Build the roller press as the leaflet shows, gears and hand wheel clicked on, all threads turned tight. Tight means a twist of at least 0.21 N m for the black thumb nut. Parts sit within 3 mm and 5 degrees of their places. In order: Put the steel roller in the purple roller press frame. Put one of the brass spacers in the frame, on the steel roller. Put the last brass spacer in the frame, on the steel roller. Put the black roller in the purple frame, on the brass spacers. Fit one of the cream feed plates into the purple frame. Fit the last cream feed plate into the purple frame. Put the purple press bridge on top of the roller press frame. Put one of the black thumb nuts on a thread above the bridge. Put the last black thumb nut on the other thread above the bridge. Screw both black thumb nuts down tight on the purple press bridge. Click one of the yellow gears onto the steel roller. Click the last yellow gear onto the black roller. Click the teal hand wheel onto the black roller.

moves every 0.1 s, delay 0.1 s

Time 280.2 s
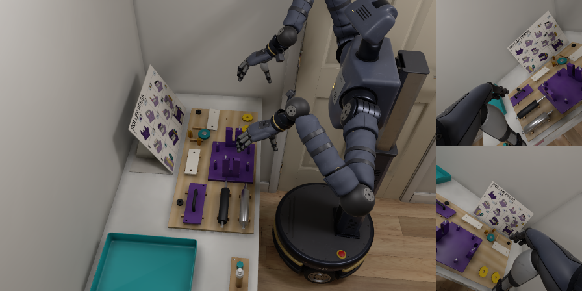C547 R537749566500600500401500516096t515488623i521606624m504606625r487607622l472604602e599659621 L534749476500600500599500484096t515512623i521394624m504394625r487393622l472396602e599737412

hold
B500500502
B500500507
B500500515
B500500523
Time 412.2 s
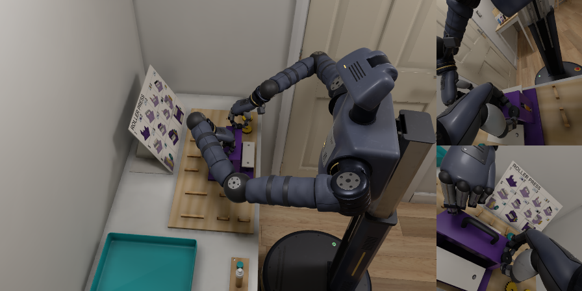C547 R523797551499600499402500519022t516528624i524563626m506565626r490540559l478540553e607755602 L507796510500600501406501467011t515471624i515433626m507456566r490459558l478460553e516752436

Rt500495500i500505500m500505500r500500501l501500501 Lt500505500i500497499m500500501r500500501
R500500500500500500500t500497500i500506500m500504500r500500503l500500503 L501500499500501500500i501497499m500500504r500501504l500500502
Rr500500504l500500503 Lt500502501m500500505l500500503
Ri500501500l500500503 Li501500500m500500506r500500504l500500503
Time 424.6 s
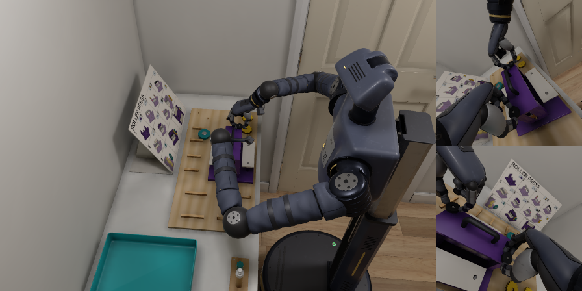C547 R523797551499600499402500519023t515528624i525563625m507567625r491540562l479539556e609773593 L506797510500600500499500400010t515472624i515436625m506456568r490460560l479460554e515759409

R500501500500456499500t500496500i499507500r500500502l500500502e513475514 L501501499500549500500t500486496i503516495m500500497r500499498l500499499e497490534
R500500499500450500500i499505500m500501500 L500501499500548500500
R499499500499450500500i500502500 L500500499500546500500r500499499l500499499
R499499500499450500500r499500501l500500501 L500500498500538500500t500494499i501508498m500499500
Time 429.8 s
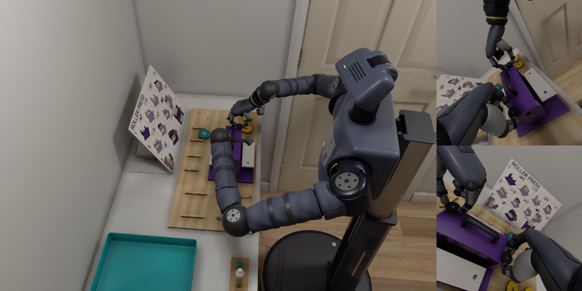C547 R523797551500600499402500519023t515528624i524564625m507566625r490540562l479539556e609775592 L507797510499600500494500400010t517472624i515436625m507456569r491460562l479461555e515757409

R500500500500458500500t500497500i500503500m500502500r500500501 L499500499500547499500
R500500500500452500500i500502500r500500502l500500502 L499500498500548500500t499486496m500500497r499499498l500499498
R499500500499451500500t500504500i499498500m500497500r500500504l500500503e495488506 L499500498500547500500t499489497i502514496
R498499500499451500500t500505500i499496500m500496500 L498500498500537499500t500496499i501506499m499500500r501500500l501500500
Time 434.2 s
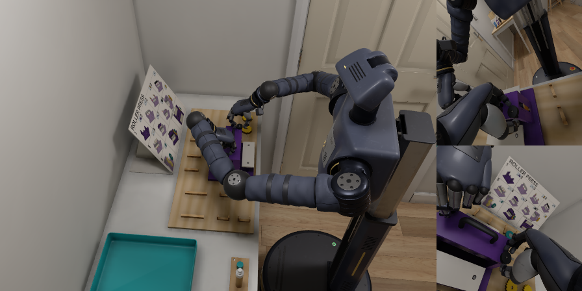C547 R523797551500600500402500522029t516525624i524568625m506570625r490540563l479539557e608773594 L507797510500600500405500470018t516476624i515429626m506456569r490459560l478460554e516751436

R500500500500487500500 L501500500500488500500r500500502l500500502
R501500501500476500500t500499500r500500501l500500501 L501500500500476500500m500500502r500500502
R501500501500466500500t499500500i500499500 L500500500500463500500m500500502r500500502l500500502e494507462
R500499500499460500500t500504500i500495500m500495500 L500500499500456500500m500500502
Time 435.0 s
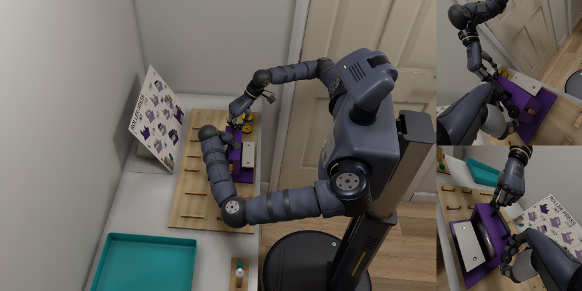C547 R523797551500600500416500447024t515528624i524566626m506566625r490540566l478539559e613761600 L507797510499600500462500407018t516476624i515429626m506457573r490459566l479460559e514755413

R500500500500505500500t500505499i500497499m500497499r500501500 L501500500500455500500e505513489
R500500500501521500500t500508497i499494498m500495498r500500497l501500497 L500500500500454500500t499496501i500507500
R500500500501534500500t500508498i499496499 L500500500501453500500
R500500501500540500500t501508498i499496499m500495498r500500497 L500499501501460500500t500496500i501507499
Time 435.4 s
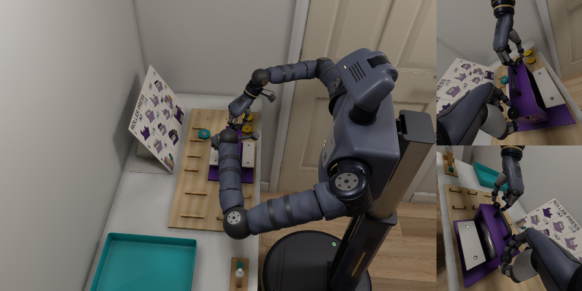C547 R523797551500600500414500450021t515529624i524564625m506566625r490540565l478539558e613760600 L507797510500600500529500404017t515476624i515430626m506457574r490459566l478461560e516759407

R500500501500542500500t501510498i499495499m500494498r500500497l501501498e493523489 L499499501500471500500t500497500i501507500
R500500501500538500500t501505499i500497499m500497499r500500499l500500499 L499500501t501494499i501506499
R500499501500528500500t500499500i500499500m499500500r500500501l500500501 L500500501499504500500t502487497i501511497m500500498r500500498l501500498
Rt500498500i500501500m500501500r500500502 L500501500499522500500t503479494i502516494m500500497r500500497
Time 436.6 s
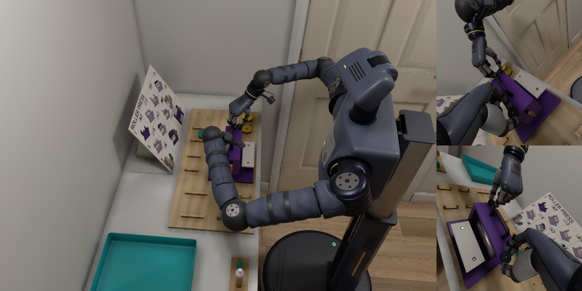C547 R523797551500600501414500449022t515529624i524567626m506565625r490540566l479539559e613760600 L507797510500600500458500409010t517472624i515437626m507456567r490460559l479461554e514756414

R500500499499503500500t500507498i499491498m500496498r500501498l500500498 L499499500500547500500
R500500499500519500500t500509497m500493497r500500497l501500497 L499500500500542500500t499490497i502511497m500500499
R501500500500532500500t501511497r500500497 L500499500500530500500t500499500i500501500m500500502r500500501l500501501e504488531
R500500500500540500500r500500497l501501497 L499499500499514501500t500502500i500499500m500500502e500486514
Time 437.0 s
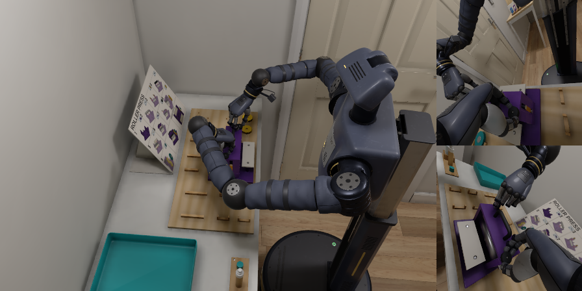C547 R523797551500600500417500445021t515529624i524564625m506565625r490540565l478539558e613759600 L507797510500600501414501449010t518471624i515436626m507456564r490459557l479460552e515753431

R500500500500542500500t503511497m500494498r500500497 L499500499499497501500t499503500i500498500
R500499500500538500500t502506498i499496499m500497499r500500499l500500499 L499501499499481500500t499504500i500497500e495500479
R500499501500529500500t501500500i500499500m500499500r500500502l500499501 L499501499500466500500t499504500i500495499m500500502r500501502l501500502
R500499500500518500500t501498500i500501500m500502500r500500502 L500500499500457500500t498502500m500500505r500502503
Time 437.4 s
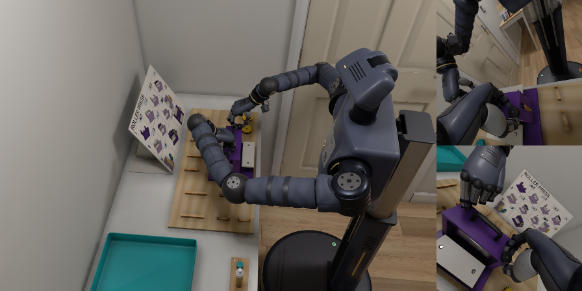C547 R523798551500600500400500499020t513530624i525565625m506565625r491540561l479540555e611766597 L507797510500600501409500459014t518474625i515433626m507456566r491459558l478461553e514750431

R500499499500508500500t501497500i500503500m500504500l500500501 L501499499500455500500m500500506r500502503l500499504
Rt501497500i500504500m500505500l500500501 L501499499500455500500i500499500m499500505r500500502l500500503e498499462
Rt501497500m500503500 L501500500501456500500t499500500i500501500m499500503r500500502l500500503
Ri500503500r500500501 L501500500501458500500m500500502r500500502
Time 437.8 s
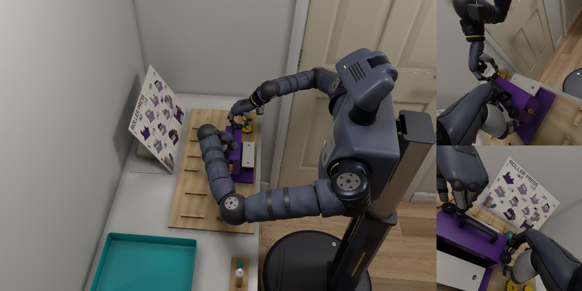C547 R523797551500600499402500522026t513527624i525568626m506568625r491540563l479539556e608770595 L507797510500600500459499409019t516477625i515429625m507457572r491461562l479461557e513752413

Rt501498500m500501500r500500502l500500502 L501500500500458499500r500500502l500500502e505515487
Ri499501500 L500500500500456499500t500495500i500504500r499499503e508526497
R500500500t501499501r499500502 L499500500500454500500i500504500m500500501
Rl500500501 L499499501500457500500t500495500i500504500
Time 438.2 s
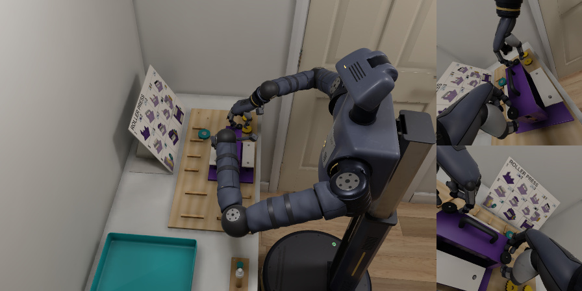C547 R523797551500600499402500522031t514524624i524571626m506570625r491540565l479539558e608770595 L507797510500600500522500403017t515476625i515430625m507457574r490460564l479461559e515756407

Rr500500501 L500500501500466500500t499500500i500504500
L500500501500479500500i500504500
L500500501500498500500i500505500
L500501500499515500500i500505500
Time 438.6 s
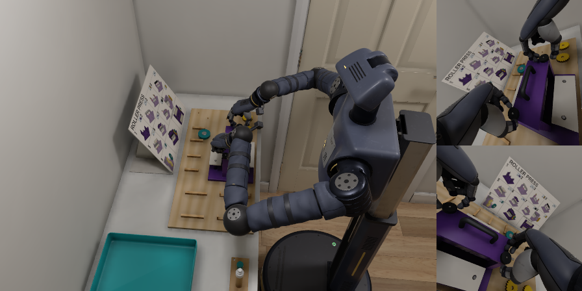C547 R523797551500600500402500522032t514524625i524571626m506570625r490540566l478539559e608770595 L507797510500600501566501425014t513475625i515435625m507457574r490460566l478461559e516760411

Rt501499500 L500501499499530500500t502493499i500503499
L500501500499541500500t502487497i502509497m500500498r500500498l501500498
L500500500500544500500t501482495i502514495m500500497r500500497
L500500500501544500500t500482495i503516495m500500497l501500497
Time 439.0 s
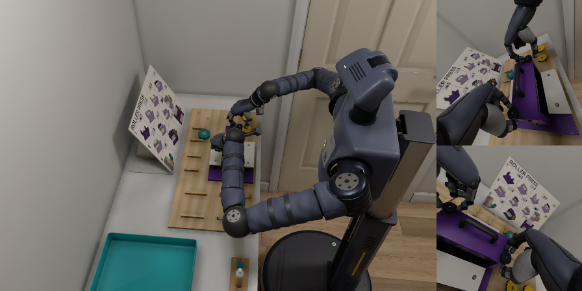C547 R523797551500600499402500522033t515523625i524571626m506570625r490540566l478539559e608770595 L507797510500600500531500405011t515473625i515437625m507457574r490460565l479461559e515757407

L499499500500544500500i503517494m500500497r500500497
L499499500500544500500m500500497r500500497l501500497
L499500500500545500500t499483495m500500497
L499500500500546500500m500500497r500500497l500500498
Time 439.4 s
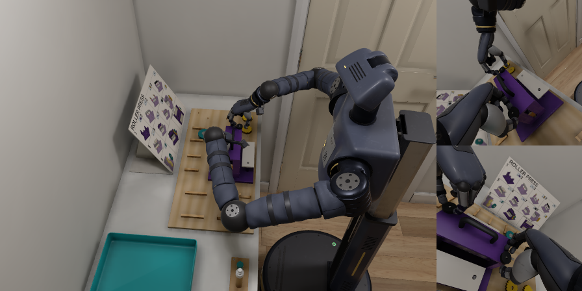C547 R523797551500600500402500522033t515523625i524571626m506570625r490540566l478539559e608770595 L507797510499600500466500406010t516472624i516437625m507457570r490460562l479461556e514755412

L499500500500546500500m500500497l500500498
L499499500499545500500t499486497i502514496
L499499500499536500500t499495499i500505499m500500501r500500501l501500500
L499499500499524499500t500501500i500500499l500500501
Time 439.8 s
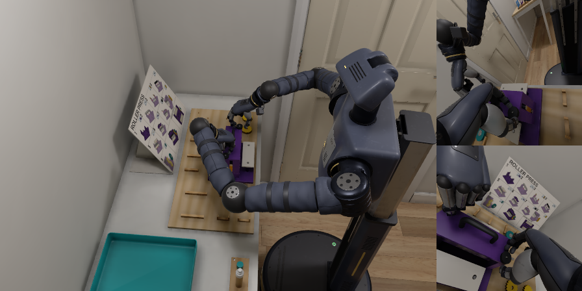C547 R523797551500600500402500522033t515523625i524571626m506570625r490540566l478539559e608770595 L507797510499600501414500449010t516471624i516436625m507457566r490460559l479461553e515753429

L499499500499513500500t499503500i500499500
Lt499504500i501498500
L500500499t499505500i500497500
Lt499503500
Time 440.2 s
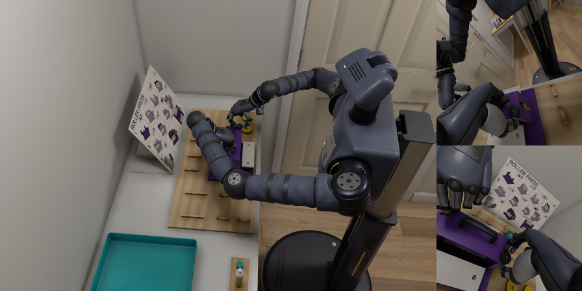C547 R523797551500600499402500522033t515523625i524571626m506570625r490540566l478539559e608770595 L507797511500600501405500470014t516474625i516433626m507457568r490460560l478461554e516751437

Lt500501500
Li500499500m500500503r500500502l501500502
R500500500500497500500 L500500500500496500500t500501500i500498500m500500505r500499504l501500504
R500500499501489500500 L501500500500489500500t499502500
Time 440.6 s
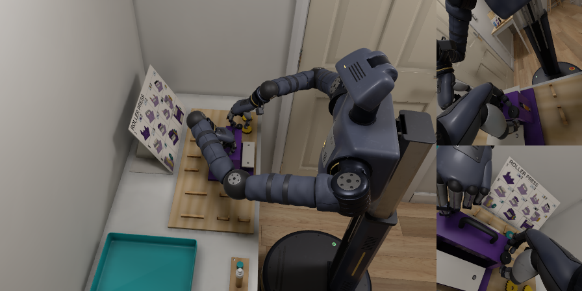C547 R523797551500600499402500521033t515523625i524571626m506570625r490540566l478539559e608770595 L507797510500600500405500469018t516477625i516430626m507457570r490460561l479461555e516751437

R500500498500478500500 L501500499500477500500m499500503r500499503l500500503e495505474
R500500498500465500500 L500500499500462500500t499501500r500500502
R500500499500456500500e510478510 L500500499501452500500m500500501
R500499499499454500500 L500500499501449500500m500500501
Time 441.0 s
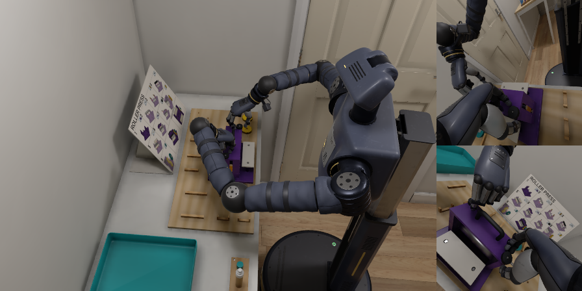C547 R523798551501600501402501480033t515523625i524571626m506570625r490540566l478539559e612763599 L507797510499600499427499432020t515478625i516429626m506457573r490460565l479461559e514753426

R500499500499456500500 L500499500501450500500r500500501
R499500501499459501500 L500500500501453499500
R500500500499460501500 L501500500501455499500e506515483
R500500500500458500500 L501500501500454499500e514535496
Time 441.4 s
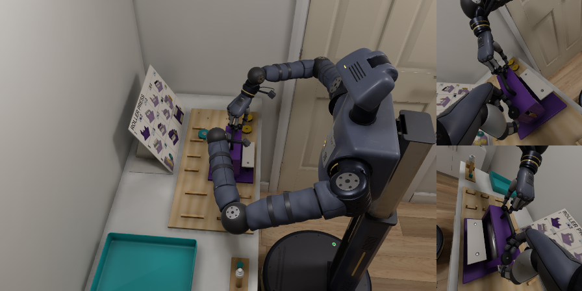C547 R523798551500600500434500425033t515523625i524571626m506570625r490540566l478539559e610760600 L507797510499600500492500400021t515478625i516428626m506457574r490460566l479461559e514755409

R500500499500456500500t500504500i500497500m500498501 L500500500500451500500e515535507
R500500498500454500500t500506500i500494500m500497501 L499500500500448500500
R501501498501453500500t500506500i500494500m500497501 L499499500501448500500
R500500499501462500500t500501500i500494500m500495500 L499500497508457499500
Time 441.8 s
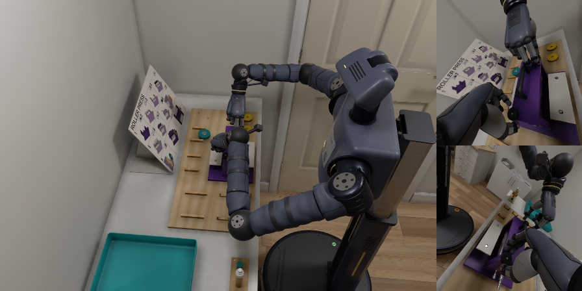C547 R523797551500600500495499400026t515526625i524566626m506567626r490540566l478539559e597765596 L507797510500600501562501421021t515478625i516428626m506457574r490460566l479461559e519768411

R500500499500474500500i500494500m500495500 L500500496517469498500
R500500499500486500500t500504499i500498499m500498499 L501500495523475498500
Rt500516496i499495498m500495498r500500498l501500499 L501500495524476499500
Rt501526492i498491497m500492496r500500497l501500497 L502502496524477499500
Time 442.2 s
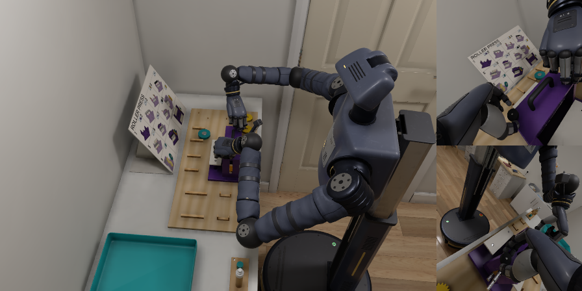C547 R523798551500600499528499404022t516526625i524563626m506563625r490540566l478539559e586766592 L507796510497596528591514461021t515478625i516428626m506457574r490460566l479461559e526778410

Rt501530489i498488496m500489495 L502502497524477499500e528529490
R501499499r500500497l501500497 L502503496524477499500
Ri498486495m500487494r500500497 L502504496524477499500
Rr500500497l500501498 L503505497524477498500
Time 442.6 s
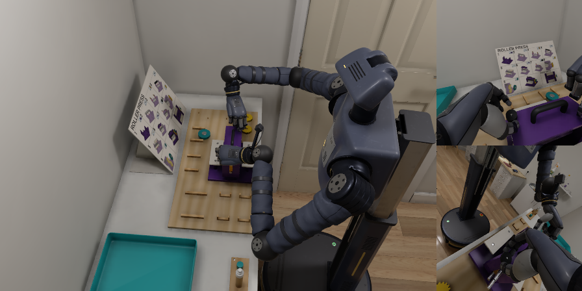C547 R522798551500600499528499404019t516529625i524562625m506563625r490540562l479539556e586766592 L507797509484580558598520501020t515478624i516428626m506457574r490460566l479461559e539792406

Rr500500497l500500498 L503505498525476499500e537526507
L503506498525476499500
Ri497488496r500501497l500501498 L503506499524477499500t500498500i500503500
L502505499519481499500t500495500i500505500
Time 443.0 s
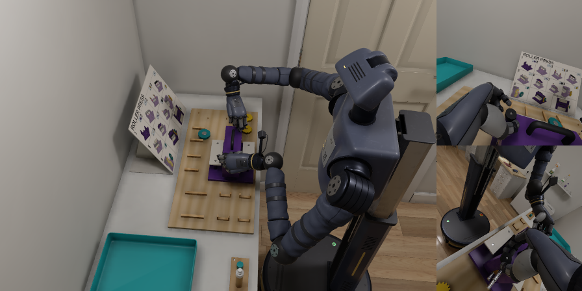C547 R522798551500600499528500404019t516529625i524562625m507563625r491540559l479539553e586766592 L507798509461555574591509541020t515478624i516429626m506457574r490460566l479461559e555803409

L502503500514487500500i500505500
Rr499501499l500501499 L501502499508492500500t500495500i500505500
Lt499500500i500505500
Lt500501500i500506500
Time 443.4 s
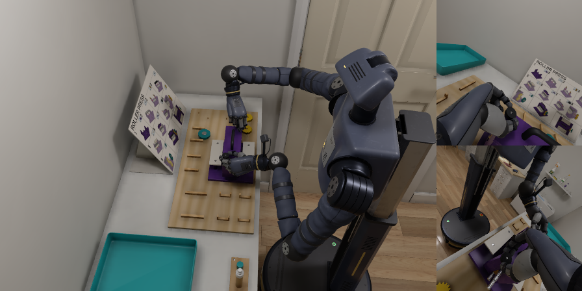C547 R523798551500600499528500404019t516529625i523562625m507563625r490541557l479541552e586766592 L508799509448542575582500557013t515474625i516434626m506457574r490460566l479461559e566808414

Rr500502499l500501499 Lt500496499i500503499
L500500500t501484496i501512496m500500498r500500498l500500499
Lt502475492i503520492m500500497r500500497l500500497
Lt503471490i504525490m500500497l501500497
Lm500500497r500500497
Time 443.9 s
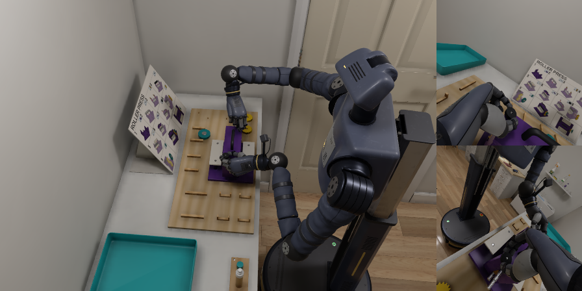C547 R523798551500600499528500404019t516529625i523562625m507563625r490543556l478542551e586766592 L507799509448542575582500557010t515472624i515437625m506457572r490460564l479461557e566808414

Lm500500497r500500497l501499498
R500499499501508500500 L499500499500505500500m500500497l500500498e492497489
R500499499501517500500 L498500498500512500500i505525489m500500497r500500497l500500498e486494478
R500499499500522500500 L497500498500515500500m500500497l500500498
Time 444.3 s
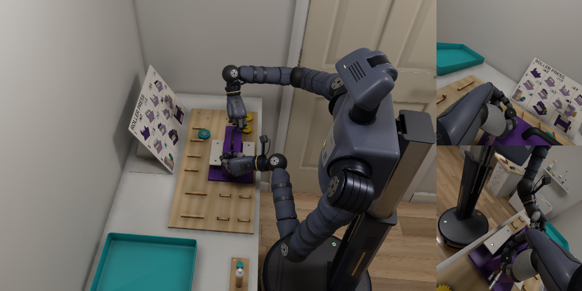C547 R523798551500600500520500402019t515529625i523562625m507563625r490543556l478542551e587766592 L507799509453542577585500552010t515472624i515437625m506456568r491460561l479460555e565807412

R500499499500522500500 L497500498500515500500m500500497r500500497l500499498
R500499499500515500500t506528490i498488496 L498499498500515500500
Rt509528490 L498499498501515500500i504524490m500500497r499499498l500499498e481487475
L498500498501510500500
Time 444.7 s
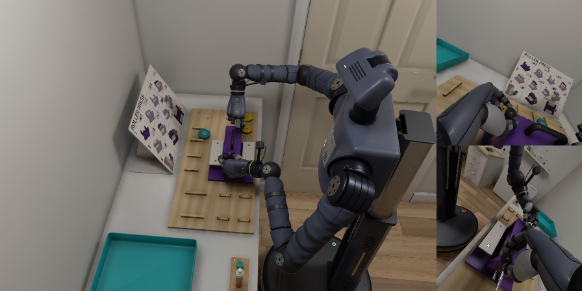C547 R523798551500600500495500400018t510529624i524561625m507564625r490543556l478542551e594765595 L507799509469542585594500534010t516473624i515438625m506456565r491460558l479460552e559804401

L499499499500504500500
Rt509529489m498486494 Li496516492m500499499r500498499l500499499
R499499499 L497499496
Lt503480493i497516492
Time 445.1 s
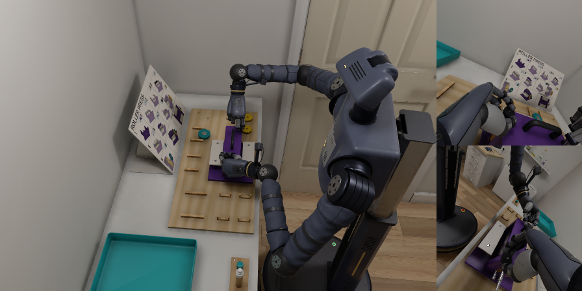C547 R523798551500600500494500400018t512529624i524561625m507564625r490543556l478542551e594766595 L508798510478542588597500525002t514468623i523446623m506456563r490459557l478459551e555801397

R499499498500501500500t510528489 Lt505492498i503507497r500501500
Lt505500500i506501499m500501501l500501501
Lt504501500i505499500
Lt501502500i502497500
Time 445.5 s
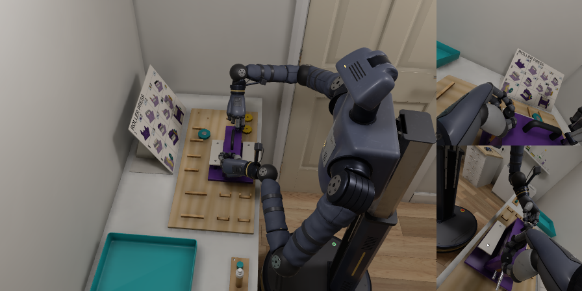C547 R523798551500600500494500400018t513529624i524561625m505563625r490543556l478542551e594766595 L508798510478542588597500525005t514471624i522445623m506456563r490459556l478459551e555801397

Lt500502500i502495501
R500499499 L499500498t500505500i500487502m500500504r500502502l501500501
Rt509529489i497487495m500488495 L500500499500500500500t500505500i495484502m500500506r500501506l501501505
Lt501505500i493487502m500500506r500500505
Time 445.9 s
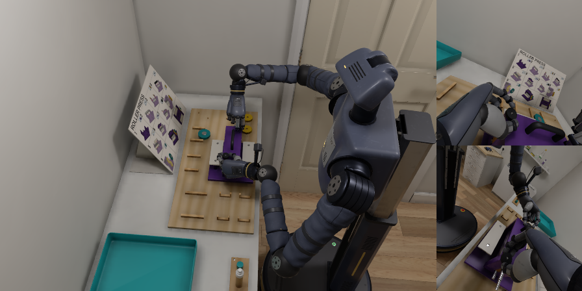C547 R523798551500600500494500400018t514529624i524561625m505562625r490543556l478542551e594766595 L507799509477542588597500525015t514477624i523436625m506457566r490460558l478459552e555801397

L500500500t500501500i495495501m500500506r500500503l500501503
Li496500500m500500505r500500502l500500502
L500499500t500499500r500500502
L500499499500499500500r500500502l500500502
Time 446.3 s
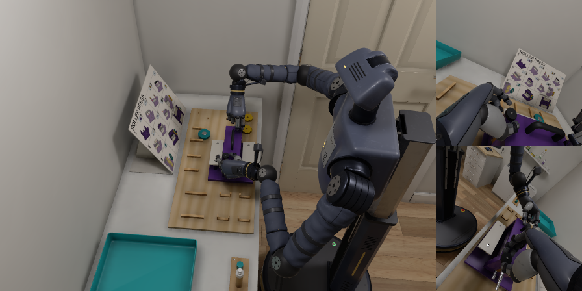C547 R523798551500600500494500400018t514529624i524561625m505562625r490543556l478542551e594765595 L507799509477542588597500525021t515479624i516428626m506457573r490460563l478460557e555801397

L501498499500498500500r500500502
L501498500500497500500r500500502l500500502
L501498500500495500500r500500502
L501499500500492500500l501500501
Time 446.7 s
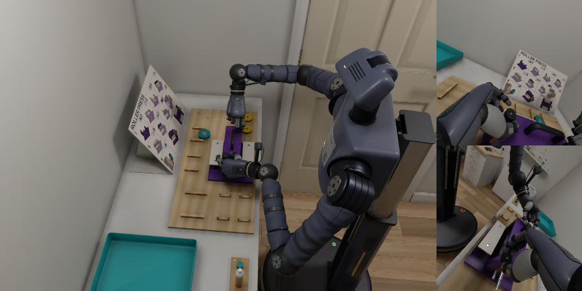C547 R523798551500600500494500400018t514529624i524561625m505562625r490543556l478542551e594765595 L507798509475542587596500528021t515479624i515428625m506457574r490460565l478460558e556802398

L502500500501490500500
L503500500501489500500
L502500500500488500500
L502501501500488500500e510505519
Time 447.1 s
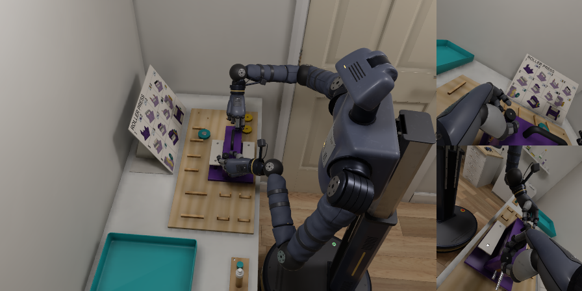C547 R523798551500600500494500400018t514529624i524561625m505562625r490543556l478542551e594765595 L507798509461542582590500543021t515479624i515428625m506457574r490460566l479460559e561805405

L502502501500490500500
Rt510529489i497486495 L501503500500492500500
L501502500500495500500
L501501500500497500500
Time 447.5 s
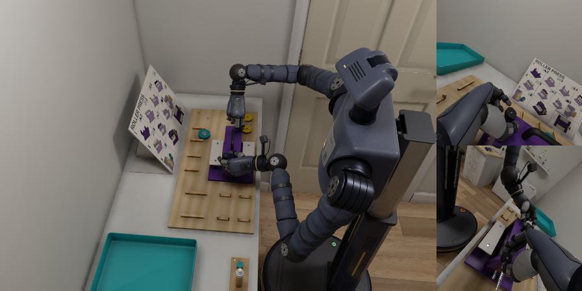C547 R523798551500600500494500400018t515529624i524561625m505562625r490543556l478542551e594765595 L507799509450542576583500555021t515479624i515428625m506457574r490460566l479460559e565807412

hold
hold
Rt508525492i498488496m500490496 L501501499500499500500
Rt503511497i499495498m500496498 L502501499t500496500i500504500
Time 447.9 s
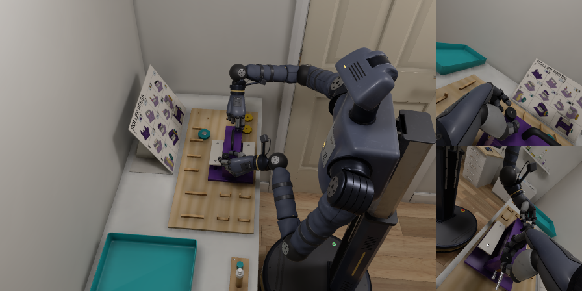C547 R523798551500600500494500400018t515529625i524562625m505562625r490543556l478542551e594765595 L507799509448542575582500557021t515478624i515428625m506457574r490460566l479460559e566808414

Rt500499500i500501500m500501500 Li500505500
Rt500498500i500502500m500502500 L501500499t499496500i500505500
Rt501498500i500503500m500503500 Lt499496500i500505500
Rt501497500i500504500m500504500 Lt499496500i500506500
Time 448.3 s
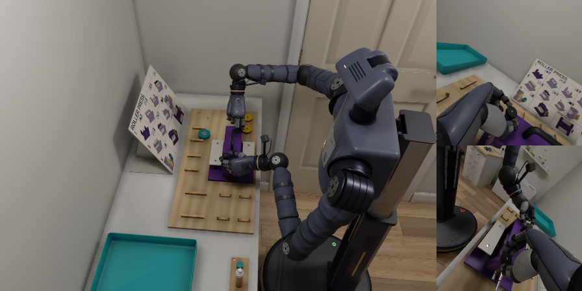C547 R523797551500600500494500400023t514526625i524563625m505564625r490543556l478542551e594765595 L508799509448542574582500557015t516475624i515433626m506457574r490460566l479460559e566808414

Rt501495499i499507500m500506500r500499504l500498503 Lt499496500i500501500
Rt500497499m501504500l500499503 Lt499495499i500507498
Rt500499500r500498507l501498506 Lt500485495i502517494m500500498r500500497l500500498
Rt500501500m501501500r500500504l500499503 Lt501476491i504526490m500500497
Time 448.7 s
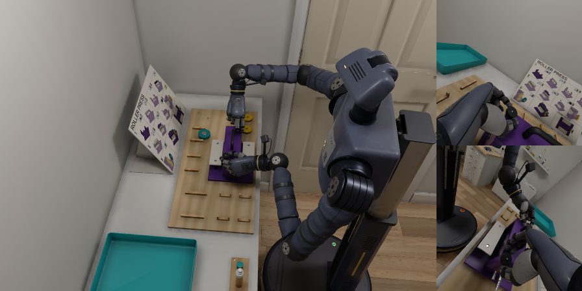C547 R523797551500600500494500400033t515522624i524570625m505569625r490542559l478541553e594765595 L508799509448542574582500557013t516473625i515434626m506457574r490460566l479460559e566808414

Rr500500503l500500503 Lt502474490i505527489m500500497r500500497l500500497
Rt500501500r500500502l500500502 Lm500500497r500500497
R501500500500497500500 Lt501475491m500500497r500500497l501499498
R500500500500493500500r500500502 Lm500500497r500500497l501499498
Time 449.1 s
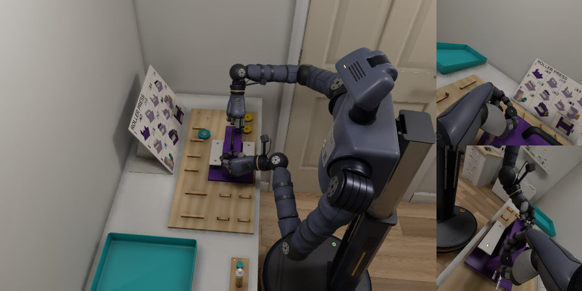C547 R523798551500600500494500400033t515523624i523571625m506570625r490541564l478540557e594765595 L508799509448542574582500557010t517471624i517436625m507456570r490460562l479460556e566808414

R500500499500487500500r500499501l501500501 Lm500500497r500500497l500499498
R500500499500482500500r500499501
R500500500500481500500r500499501 Lm500500497r500499497l500500498
R500500500500482500500t500504500i500496500m500496500l500499501
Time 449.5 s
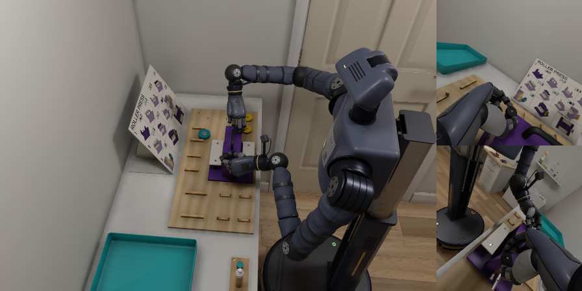C547 R523798551500600499516499401033t515523624i523571625m506570625r490540566l479540559e590766593 L508799509448542574582500557010t517471624i517436625m507456566r490460559l479459554e566808414

R501500500501489500500i500495500m500495500 Lm500500497l500499498
R501500500501496500500t500504500i500495500m500495500
Rt500504500i500495500m500495500 Lm500499499r499499499l500499499
Rt500504500i500495500m500498500
